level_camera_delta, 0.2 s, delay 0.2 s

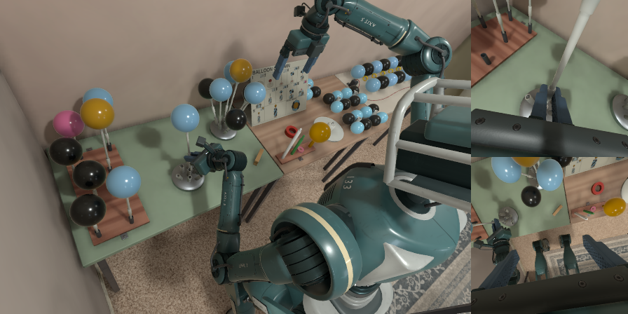R 277 439 677, 0 100 0, 86 0 52, 110. L 22 772 562, -60 66 45, 56 -5 83, 10. Base. Camera 908, 19 78 60, 97 -23 0

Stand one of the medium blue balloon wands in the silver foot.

R500500500 L466505523500500500497 B500500500
